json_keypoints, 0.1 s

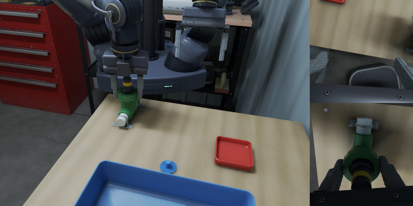R 444 -100 74, 0 0 -100, 16 99 0, 56. L 408 102 169, 37 -9 -93, -24 -97 0, 110. Camera 1014 -87 433, -82 9 -57, 10 99 2
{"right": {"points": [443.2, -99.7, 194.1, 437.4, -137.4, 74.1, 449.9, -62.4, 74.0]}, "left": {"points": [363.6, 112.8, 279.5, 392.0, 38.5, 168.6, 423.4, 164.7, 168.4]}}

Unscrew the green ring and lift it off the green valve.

{"right": {"points": [443.3, -99.7, 194.4, 445.4, -132.9, 74.4, 441.6, -66.8, 74.3]}, "left": {"points": [363.8, 112.6, 279.5, 392.2, 38.3, 168.5, 423.6, 164.5, 168.3]}}
